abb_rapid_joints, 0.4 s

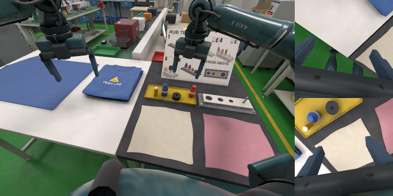R joints 99 52 -85 93 -83 102 -94, 485 -279 1013, 0 1 -100, -70 -72 0, 82. L joints 109 26 -93 80 -74 98 -125, 510 119 1048, 0 0 -100, 0 -100 0, 110. Torso joints 347. Base. Camera 109 -21 1279, 70 -18 -69, -25 -97 0
T_ROB_R: MoveAbsJ [99.3,51.9,-85.2,92.7,-83.1,101.7,-94.0], vmax, fine, tool0;
T_ROB_R: g_MoveTo 82.3;
T_ROB_L: MoveAbsJ [108.5,26.5,-93.4,80.4,-74.4,97.5,-125.5], vmax, fine, tool0;
T_ROB_L: g_MoveTo 110.0;
Set_torso [347.2];
Set_base [0.0,0.0,0.0];

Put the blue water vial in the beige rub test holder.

T_ROB_R: MoveAbsJ [96.5,36.8,-86.5,69.3,-87.7,98.4,-103.0], vmax, fine, tool0;
T_ROB_R: g_MoveTo 57.8;
Set_base [-0.3,0.0,0.0];
